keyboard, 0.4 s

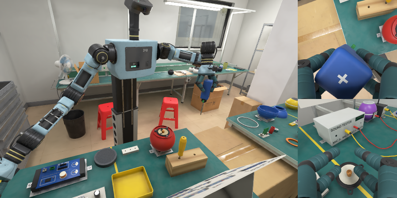R -524 500 256, -33 39 -86, -93 0 36, 23, tips 19 -20 131, 19 19 131, -19 19 131, -19 -19 131. L 327 282 738, 6 96 -27, -99 3 -10, 30, tips 19 21 129, 19 -24 130, -19 -15 129, -19 12 127. Base. Camera 614, 2 43 90, 100 -4 0

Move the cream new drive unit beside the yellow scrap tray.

R> a9 f32 s14 L> x15
